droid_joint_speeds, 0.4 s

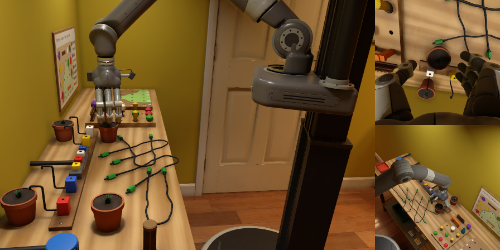R joints 7 50 19 88 -34 53 -114, 670 68 109, 0 0 -100, -50 87 0, 102, tips 0 -64 176, 30 61 178, 0 61 178, -30 61 178. Torso joints 828. Camera 190 1060 481, 17 -92 -35, -98 -20 6

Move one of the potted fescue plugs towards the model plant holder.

[-0.03, 0.11, -0.02, -0.02, -0.01, -0.10, 0.07, 0.33, 0.000, 0.000, 0.000, 0.000, 0.000, 0.000, 0.000, 0.000, 0.000, 0.000, 0.000, 0.000, 0.000]
